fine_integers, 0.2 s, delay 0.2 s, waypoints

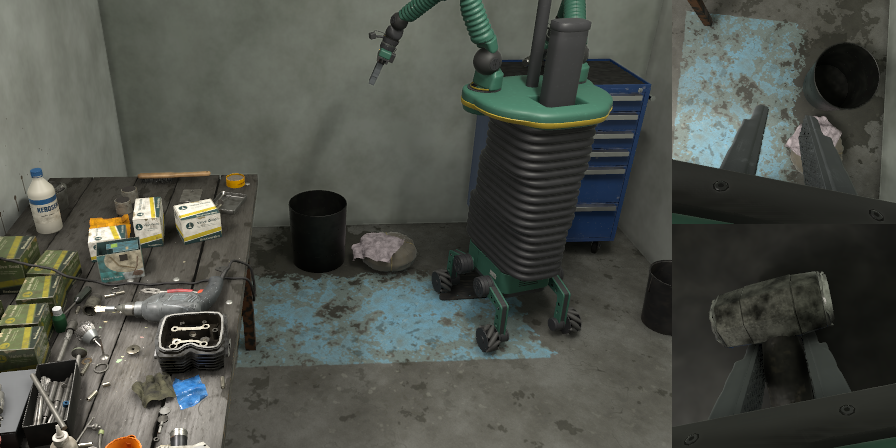R 617 -416 169, 39 17 -91, 41 -91 0, 33. L 332 562 256, 14 35 -93, 92 -39 0, 30. Base. Camera -2153 1517 1048, 83 -27 -49, -30 -95 0
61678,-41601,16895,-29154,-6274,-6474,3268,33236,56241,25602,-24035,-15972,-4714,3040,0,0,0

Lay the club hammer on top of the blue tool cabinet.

61513,-41592,15922,-29138,-6226,-6447,96,33047,56262,25651,-24038,-15982,-4790,3040,-29,2,-1
